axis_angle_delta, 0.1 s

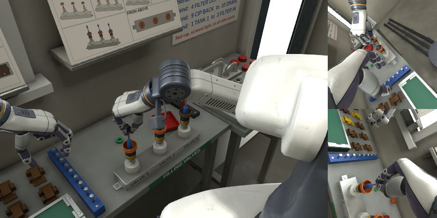R 455 207 1001, 24 5 -97, 20 97 10, 0, tips 16 40 124, 24 52 126, 7 52 125, -10 42 57, -22 42 52. L 339 381 1038, 0 0 -100, -48 88 0, 53, tips 15 -13 124, 24 -81 125, 7 -81 125, -10 -40 66, -21 -39 60. Base. Camera -88 152 1484, 79 -6 -61, -8 -100 0

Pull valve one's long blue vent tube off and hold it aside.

right position: 0.0 -0.1 1.8; rotation: 0.90 -0.43 0.02 0.5; thumb: 0.0 0.8 -0.3; index: -0.2 -0.5 -0.2; middle: 0.0 -0.3 -0.2; ring: 0.0 -0.1 0.1; little: 0.1 -0.1 0.0
left position: -0.1 -0.1 0.1; rotation: 0.36 -0.93 -0.08 0.1; gripper: 5.3; thumb: 0.0 0.0 0.0; index: 0.0 0.0 0.0; middle: 0.0 0.0 0.0; ring: 0.0 0.0 0.0; little: 0.0 0.0 0.0
base: 0.0 0.0 0.0
